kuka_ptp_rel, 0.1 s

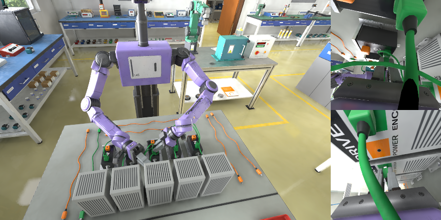R joints 33 28 130 83 -133 3 -97, 669 -45 150, 79 61 0, 1 0 -100, 15. L joints 63 30 108 80 -62 -71 -33, 556 4 108, -1 -66 -75, 100 -1 0, 15. Torso joints 801. Base. Camera 1016 -43 787, -73 15 -66, 18 98 2

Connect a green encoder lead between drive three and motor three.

R: PTP_REL {A1 0.74, A2 -0.75, A3 -0.30, A4 -1.55, A5 -0.07, A6 0.32, A7 -0.01}
R: GRIP(0.0)
L: PTP_REL {A1 -0.74, A2 -0.67, A3 0.61, A4 -0.93, A5 -0.83, A6 -0.48, A7 -0.26}
L: GRIP(0.0)
